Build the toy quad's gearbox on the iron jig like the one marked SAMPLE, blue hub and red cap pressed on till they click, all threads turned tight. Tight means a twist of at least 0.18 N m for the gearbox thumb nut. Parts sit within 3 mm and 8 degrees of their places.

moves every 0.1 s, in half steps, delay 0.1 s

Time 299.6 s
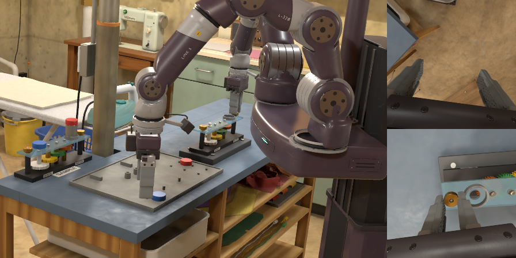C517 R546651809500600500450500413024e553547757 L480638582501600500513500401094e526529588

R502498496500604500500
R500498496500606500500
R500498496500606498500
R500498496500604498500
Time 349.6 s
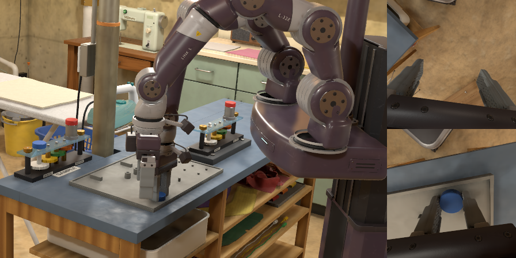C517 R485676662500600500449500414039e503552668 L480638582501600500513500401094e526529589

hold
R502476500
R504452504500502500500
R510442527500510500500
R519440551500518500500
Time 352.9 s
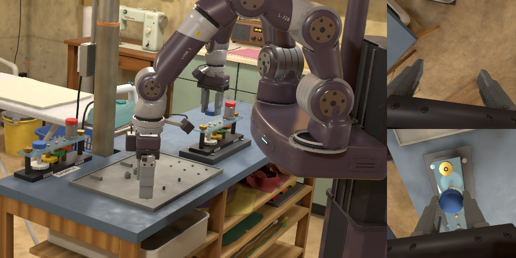C517 R522642770500600500414500551039e540528734 L480638582501600500513500401094e526529589

hold
hold
R500500498
R500502496
R502504496
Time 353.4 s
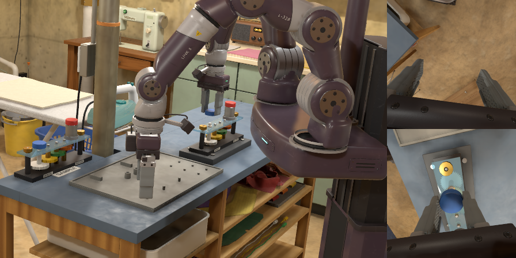C517 R522643769500600500414500551039e540528734 L480638582501600500513500401094e526529589

R504508498
R502508498
R502508498
R502508498
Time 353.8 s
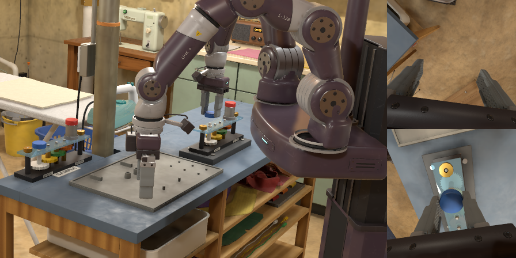C517 R522644769500600500414500551039e539529735 L480638582501600500513500401094e526529589

R502508498
R502508498
R502508498
R502508498
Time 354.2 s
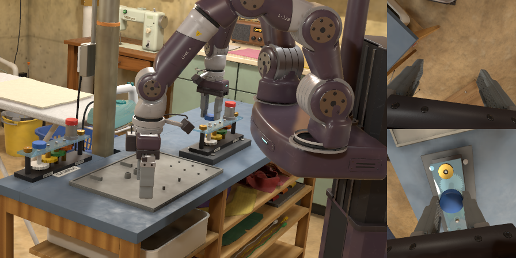C517 R522647769500600500414500551039e539530736 L480638582501600500513500401094e526529589

R502508498
R502508498
R502508498
R502508498
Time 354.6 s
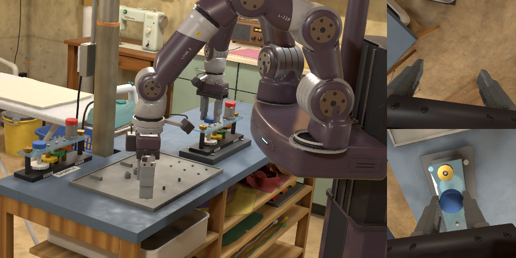C517 R522649769500600500414500551039e538532737 L480638582501600500513500401094e526529589

R502508498
R502510498
R502514498
R502512500
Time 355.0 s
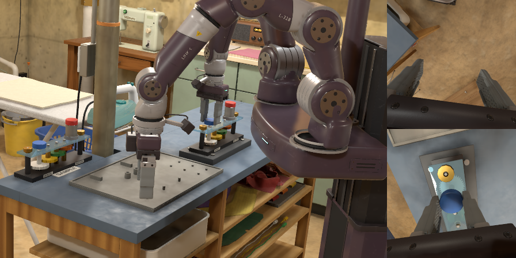C517 R522651769500600500414500551039e538533738 L480638582501600500513500401094e526529589

R502510498
R502516498
R502520498
hold
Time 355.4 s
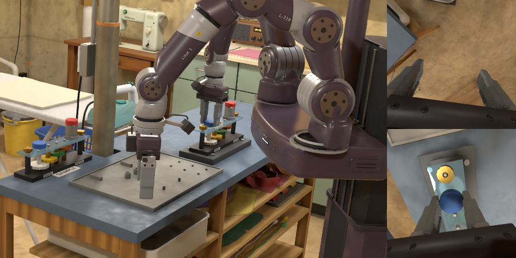C517 R522652769500600501414500551039e537534739 L480638582501600500513500401094e526529589

R500500502500500500500
R500500500
hold
hold
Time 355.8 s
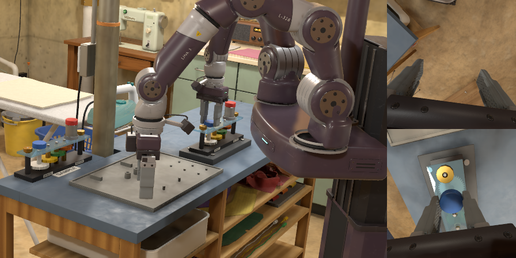C517 R522652769500600500414500551039e537534739 L480638582501600500513500401094e526529589

hold
hold
hold
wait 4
R502498500500500500511
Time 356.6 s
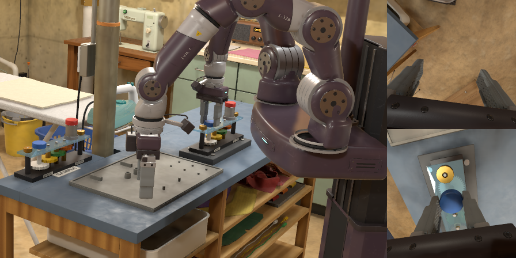C517 R522652769500600501414500551039e537534739 L480638582501600500513500401094e526529589

hold
hold
R502498498
R502488496
